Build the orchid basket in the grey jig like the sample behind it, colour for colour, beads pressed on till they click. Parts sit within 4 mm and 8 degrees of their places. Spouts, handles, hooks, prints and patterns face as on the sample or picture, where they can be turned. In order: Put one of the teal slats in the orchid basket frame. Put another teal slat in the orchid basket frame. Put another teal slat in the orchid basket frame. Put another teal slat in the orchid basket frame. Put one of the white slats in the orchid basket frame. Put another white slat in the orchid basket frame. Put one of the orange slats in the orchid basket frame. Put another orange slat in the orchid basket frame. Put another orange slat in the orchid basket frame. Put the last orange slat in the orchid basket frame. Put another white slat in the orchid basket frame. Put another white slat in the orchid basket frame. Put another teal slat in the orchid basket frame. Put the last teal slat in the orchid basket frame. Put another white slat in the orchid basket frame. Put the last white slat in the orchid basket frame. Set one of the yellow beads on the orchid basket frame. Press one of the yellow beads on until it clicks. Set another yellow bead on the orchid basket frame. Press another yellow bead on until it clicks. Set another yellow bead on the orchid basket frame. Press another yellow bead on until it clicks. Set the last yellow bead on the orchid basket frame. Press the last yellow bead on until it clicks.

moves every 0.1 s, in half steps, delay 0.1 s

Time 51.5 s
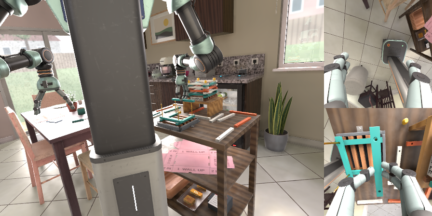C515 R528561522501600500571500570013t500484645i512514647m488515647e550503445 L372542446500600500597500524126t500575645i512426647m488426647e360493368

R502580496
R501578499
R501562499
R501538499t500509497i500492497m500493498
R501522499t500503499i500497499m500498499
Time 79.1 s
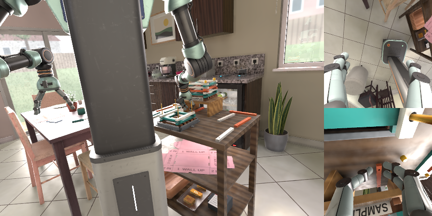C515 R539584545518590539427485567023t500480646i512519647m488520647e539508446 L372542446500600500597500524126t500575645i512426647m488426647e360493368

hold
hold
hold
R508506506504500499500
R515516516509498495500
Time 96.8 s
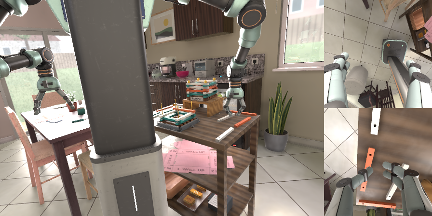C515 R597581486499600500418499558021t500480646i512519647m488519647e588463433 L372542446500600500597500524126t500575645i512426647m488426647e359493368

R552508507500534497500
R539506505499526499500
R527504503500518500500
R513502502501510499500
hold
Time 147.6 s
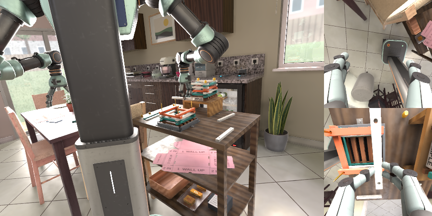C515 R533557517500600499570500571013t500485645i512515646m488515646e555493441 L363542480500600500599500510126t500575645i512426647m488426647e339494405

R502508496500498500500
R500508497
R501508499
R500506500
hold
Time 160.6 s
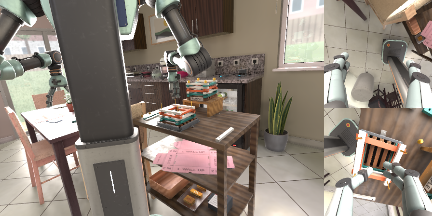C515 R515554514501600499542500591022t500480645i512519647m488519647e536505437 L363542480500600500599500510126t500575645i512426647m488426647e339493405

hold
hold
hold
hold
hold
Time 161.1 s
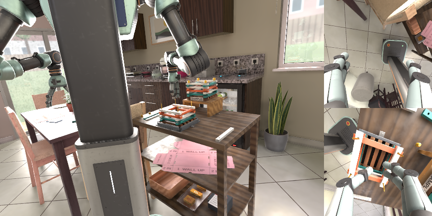C515 R516555516501600499539500592022t500480646i512519647m488519647e535505440 L363542480500600500599500510126t500575645i512426647m488426647e339493405

B503501505
B510504519
B519509536
B526513548
B527513549
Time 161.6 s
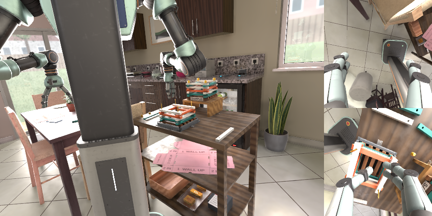C515 R506555525500600500532500595022t500480646i512519647m488519647e532505449 L357542478499600500598501517126t500575645i512426647m488426647e338494403

B521510538
B512505521
hold
hold
hold
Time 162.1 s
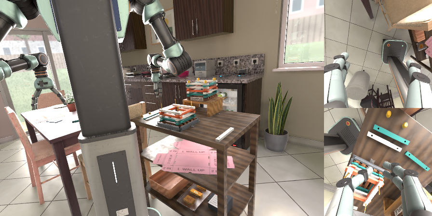C515 R490555539501600499523500597022t500480646i512519647m488519647e523505467 L346543478500600500596500527126t500575645i512426647m488426647e335493400

hold
hold
hold
hold
hold
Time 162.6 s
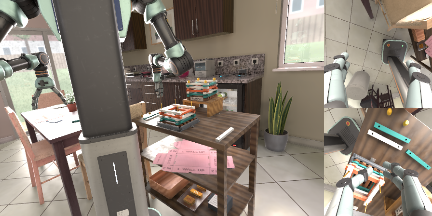C515 R491555539501600499523501597022t500480646i512519647m488519647e523505467 L346542478500600500596500527126t500575645i512426647m488426647e336494400

hold
R512502508500494500500
R520508525500484500500
R528516542500476500500
R534524553500468500500
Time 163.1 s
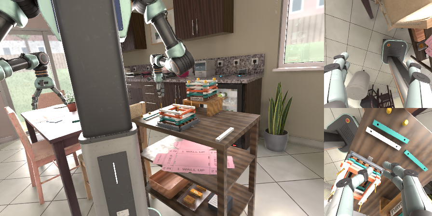C515 R494556542501600499515501599022t500480646i512519647m488519647e524505469 L347542478500600500596500527126t500575645i512426647m488426647e336493400

R541532566500460500500
R540538571501456501500
R537542580501452501500
R527542581501452501500
R520546582501452501500
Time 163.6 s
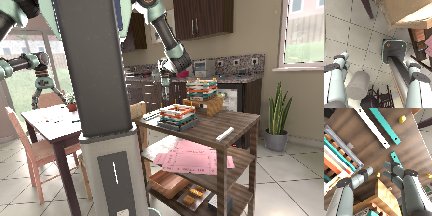C515 R504566562500600499476501597022t500480646i512519647m488519647e523504483 L347542478500600500596500527126t500575645i512426647m488426647e336493400

R517548579503452500500
R514546569501456499500
R510542553501464499500
R507538531503474500500
R503530516503482500500
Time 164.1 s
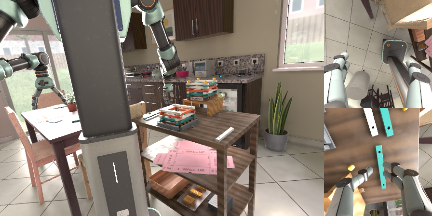C515 R508579581500600499441500581022t500480646i512519647m488519647e512501503 L347542478500600500596500527126t500575645i512426647m488426647e336493400

R501516504
hold
hold
R500498497500500500500
R501500499
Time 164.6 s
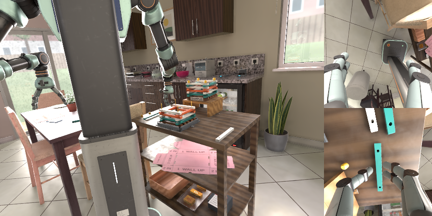C515 R508583582500600500436500577022t500480646i512519647m488519647e509500506 L347542478500600500596500526126t500575645i512426647m488426647e336493400

R500514500
R499530501
R497536500
R499530499
R500522497
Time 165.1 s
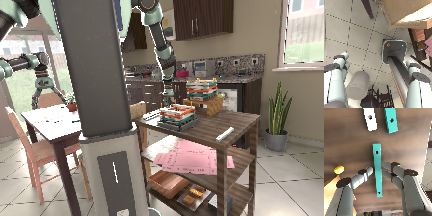C515 R508589582500600500436500577022t500480646i512519647m488519647e507499509 L347542478500600500596500527126t500575645i512426647m488426647e336493400

R500514497t500505500i500495500m500495500
R501508499t500506500i500494500m500494500
R501506499t500506500i500494500m500494500
R500502497t500502499i500498499m500498499
Rt500506497i500495497m500495497
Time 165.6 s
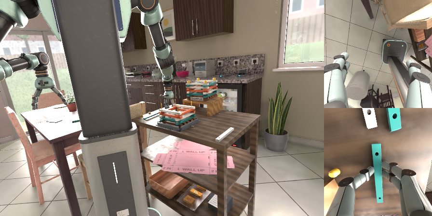C515 R508593583500600500436500577015t500483646i512515648m488515648e505498512 L347542478500600500596500527126t500575645i512426647m488426647e336493400

Rt500511495i500492496m500492496
Rt500513494i500490496m500490496
R500494500t500512495i500491497
R500472497
R500450494500498500500
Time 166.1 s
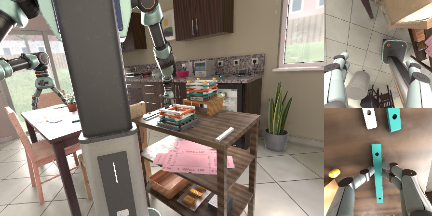C515 R508592582500600500436500577013t500484645i512515646m488515646e505498511 L347542478500600500596500527126t500575645i512426647m488426647e336493400

R500434479
R497426464500498500500
R495426447500496500500
R495428429500496500500
R491436413499496501500
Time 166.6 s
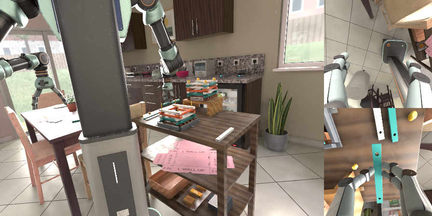C515 R507574574500600501434500575013t500484645i512515646m488515646e515503497 L347542478500600500596500526126t500575645i512426647m488426647e336493400

R489442405499496501500
R488452400499496501500
R489460396499496501500
R490468393499496501500
R490476393499496501500
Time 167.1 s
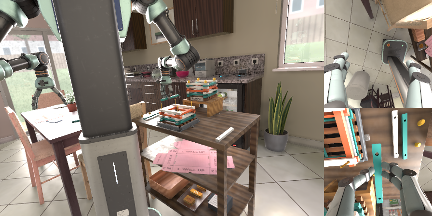C515 R504560547500600501431500573013t500484645i512515646m488515646e532500475 L347542478500600500596500527126t500575645i512426647m488426647e336493400

R490480393
R488482392499496499500
R490488406
R492494429
R495496459499500501500
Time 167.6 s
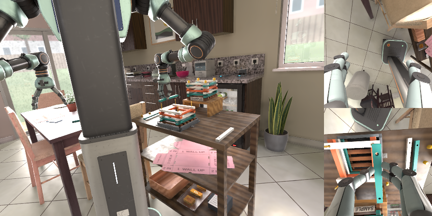C515 R501556520501600500429500571013t500484645i512515646m488515646e546488458 L347542478500600500596500527126t500575645i512426647m488426647e336494400

hold
R501500499
hold
hold
hold
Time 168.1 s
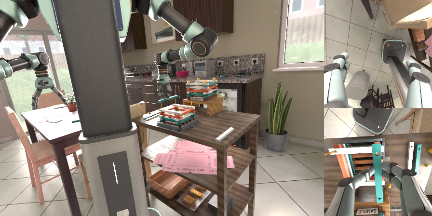C515 R501556517500600500429500571013t500484645i512515646m488515646e548485455 L347542478500600500596500527126t500575645i512426647m488426647e336494400

hold
R499502499
R499506499
R499508499
R499508499
R499508499
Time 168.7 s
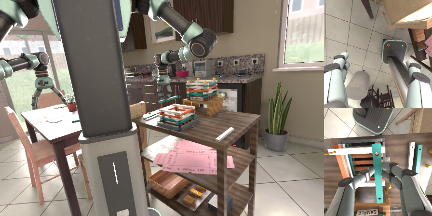C515 R501557517500600500429500571013t500484645i512515646m488515646e547487454 L347542478500600500596500527126t500575645i512426647m488426647e336493400

R499508499
R500508500
R500508500
hold
hold
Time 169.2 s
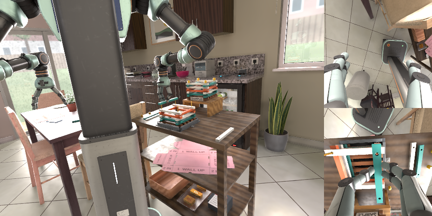C515 R500560517500600500429500571013t500484645i512515646m488515646e544489452 L347542478500600500596500527126t500575645i512426647m488426647e336493400

hold
hold
hold
R500500500
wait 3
R499516499
R499530499
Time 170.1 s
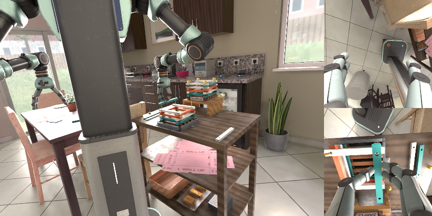C515 R500560517500600500429500571013t500484645i512515646m488515646e544489452 L347542478500600500596500527126t500575645i512426647m488426647e336494400

R500530497
R501520499t500509497i500493498m500493498
R500514500t500503499i500498499m500498499
R500510500t500499500i500501500m500501500
Rt500498500i500502500m500502500
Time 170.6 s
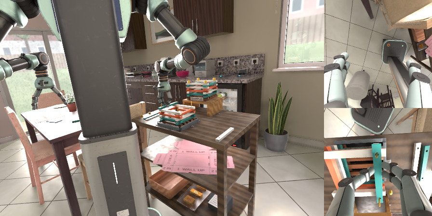C515 R500567517500600500429500571015t500484645i512515647m488515647e538493449 L347542478500600500596500527126t500575645i512426647m488426647e336493400

Rt500497500i500503500m500503500
Rt500496500i500504500m500504500
Rt500496500i500505500m500504500
Rm500503500
R501496499i500502500m500502500
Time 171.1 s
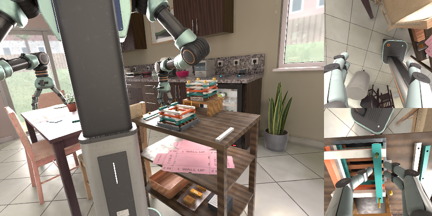C515 R500567517500600500429500571024t500479645i512520647m488520647e537494449 L347542478500600500596500527126t500575645i512426647m488426647e336494400

R501478499t500499500
R499460501
R496454514500502500500
R490460531t500503500i500497500m500497500
R478484556500500500500t500504499i500497499m500497499
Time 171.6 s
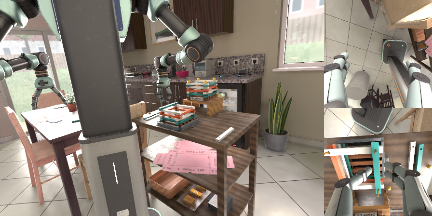C515 R500559519500600500430500571027t500477646i512521647m488521647e542491452 L347542478500600500596500527126t500575645i512426647m488426647e336494400

R464508576500498500500t500503500i500497500m500497500
R452516584500496500500t500503499i500497499m500497499
R446514584500494500500t500499500i500501500m500501500
R444512581500492500500t500499500i500500501m500500501
R445514577501492499500t500499501i500500501m500501501
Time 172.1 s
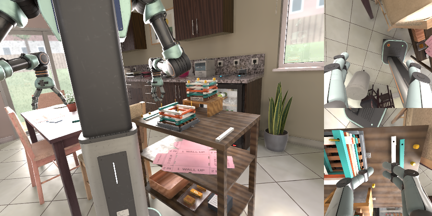C515 R488561540500600499427500569020t500481645i512518646m488518646e520507465 L346542478500600500596500527126t500575645i512426647m488426647e336494400

R448526574503494500500
R451540568501494501500
R462560553500494500500
R473574541501494499500
R486566521
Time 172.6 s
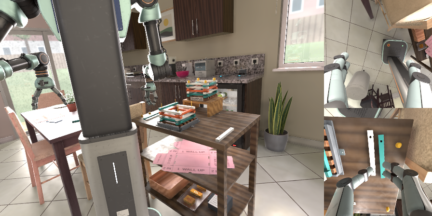C515 R475573559500600499423501564021t500480646i512518647m488519647e497512481 L346542478500600500596500527126t500575645i512426647m488426647e336494400

R494550505
R500526500
R503508497
R503500497501500501500
hold
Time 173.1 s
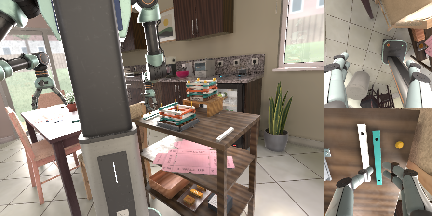C515 R474583561500600500423500563021t500480646i512518647m488519647e492511484 L347542478500600500596500526126t500575645i512426647m488426647e336493400

hold
hold
R501498499
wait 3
R501516499
R500532500
R499536499
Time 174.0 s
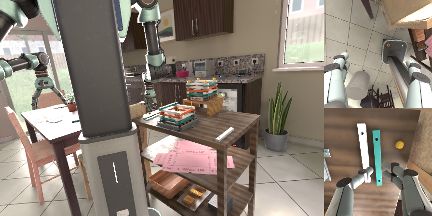C515 R474584561500600500423500563021t500480646i512518647m488519647e493511484 L346542478500600500596500527126t500575645i512426647m488426647e336493400

R499530499
R500522497
R501516499t500505500i500495500m500495500
R501510499t500506500i500494500m500494500
R500504500t500506500i500494500m500494500
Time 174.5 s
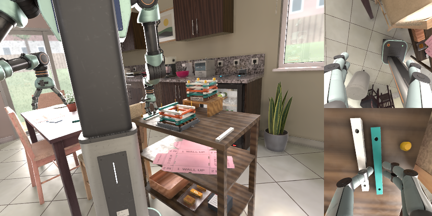C515 R474592561500600500423500563019t500481646i512517647m488518647e491511486 L346542478500600500596500527126t500575645i512426647m488426647e336493400

R500502497t500502499i500498499m500498499
Rt500507497i500495498m500495498
Rt500511495i500492496m500492496
Rt500513494i500490496m500490496
hold
hold
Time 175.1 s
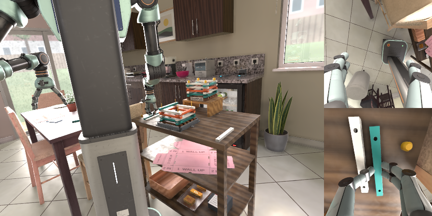C515 R474593561500600500423500563013t500484645i512514647m488515647e491511486 L346542478500600500596500527126t500575645i512426647m488426647e336493400

R503476497t500512495
R506452495
R518432481500498500500
R533422462500496500500
R544420447500494500500
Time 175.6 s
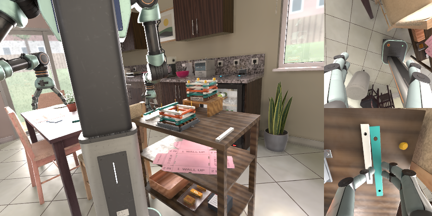C515 R476582558500600500422500562013t500484645i512514647m488515647e494512483 L346542478500600500596500527126t500575645i512426647m488426647e336493400

R547428439500492500500
R541428435500492500500 L501498499
R531428436500492500500
R523434442
R515444451
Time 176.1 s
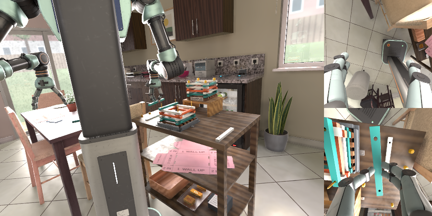C515 R486562541500600501418499557013t500484645i512514647m488515647e512510468 L347542478500600500596500527126t500575645i512426647m488426647e336494400

R507466472
R502488490
R500500497497500500500
R500500500
hold
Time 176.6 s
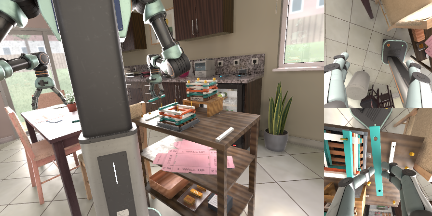C515 R488556536500600500418500557013t500484645i512514647m488515647e519507464 L347542478500600500596500527126t500575645i512426647m488426647e336494400

B499500499
B493496494
B480488483
B466481472
B456476464
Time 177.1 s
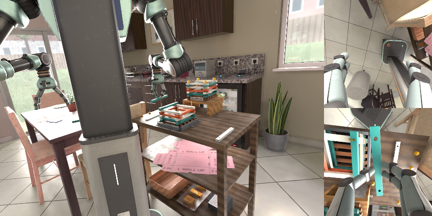C515 R494556531501600499420501560013t500484645i512514647m488515647e522507459 L351543478501600499597499523126t500575645i512426647m488426647e338493399

B452474460
B455475463
B460478467
B472485476
B488493488
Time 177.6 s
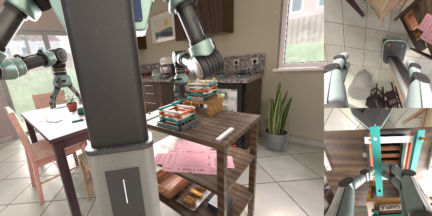C515 R527556500499600500428499570013t500484645i512514647m488515647e543507427 L378541466499600500600501510126t500575645i512426647m488426647e353494393

hold
hold
hold
hold
hold
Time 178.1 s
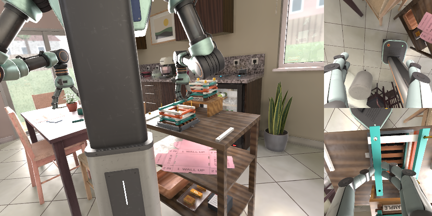C515 R527556500500600499429500571013t500484645i512514647m488515647e545507422 L378543468500600499600500509126t500575645i512426647m488426647e354494392

hold
hold
hold
hold
R501502501500502500500
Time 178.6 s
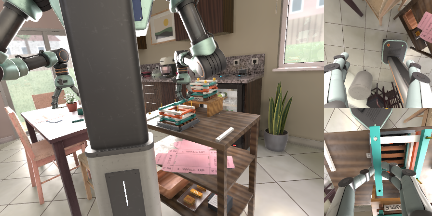C515 R528556499500600500429500571013t500484645i512514647m488515647e545507422 L379542467500600500600500509126t500575645i512426647m488426647e354494392

R504504502501502499500
R506504500501502499500
hold
hold
R499498499
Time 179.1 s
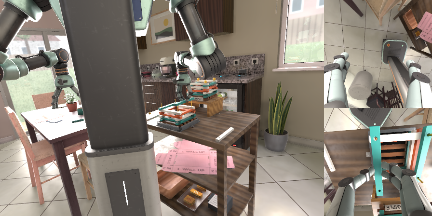C515 R529557499501600500430500572013t500484645i512514647m488515647e545507422 L379542467500600500600500509126t500575645i512426647m488426647e354494392

hold
hold
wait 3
R500500497
R500504494
R502506496
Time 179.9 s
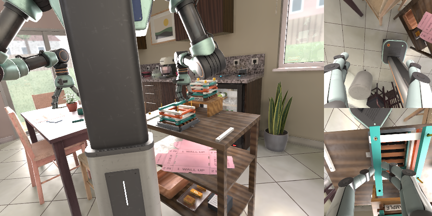C515 R528557499501600500430500572013t500484645i512514647m488515647e545507422 L379542467500600500600500509126t500575645i512426647m488426647e354494392

R502508496
R501508499
R500510500
R500508500
hold
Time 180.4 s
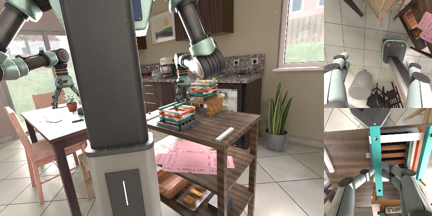C515 R529559499500600500430500572013t500484645i512514647m488515647e545508421 L379542467500600500600500509126t500575645i512426647m488426647e354494392

R500498497
hold
hold
R501514499
R503530500
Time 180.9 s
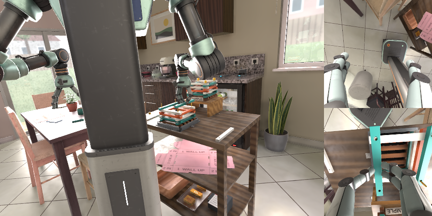C515 R528560499501600500430500572013t500484645i512514647m488515647e544508421 L379542467500600500600500509126t500575645i512426647m488426647e354494392

R501530499
R501522499501500499500t500509497i500492498m500493498
R501514499t500503499i500497499m500498499
R500508497t500499500i500501500m500501500
Rt500498500i500502500m500502500
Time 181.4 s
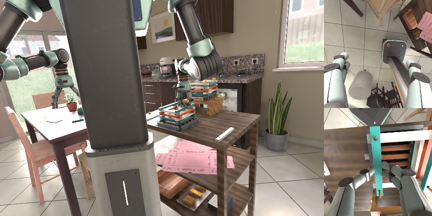C515 R529567499501600501430500572014t500484645i512515647m488515647e542508420 L379542467500600500600500509126t500575645i512426647m488426647e354494392

R501500499t500497500i500503500m500503500
Rt500496500i500504500m500504500
Rt500496500i500505500m500505500
hold
hold
